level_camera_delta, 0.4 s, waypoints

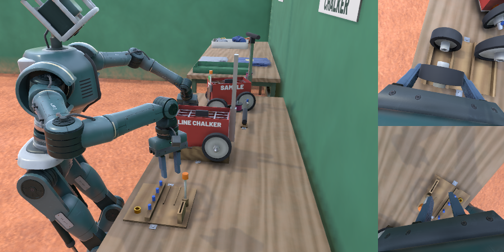R -56 517 874, 6 100 -6, -83 2 -56, 38. L 1 636 1765, 9 87 48, 98 0 -18, 89. Base. Camera 1459, 0 38 92, 100 0 0

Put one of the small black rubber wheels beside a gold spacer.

R500500500 L488384400500500500490 B500500500
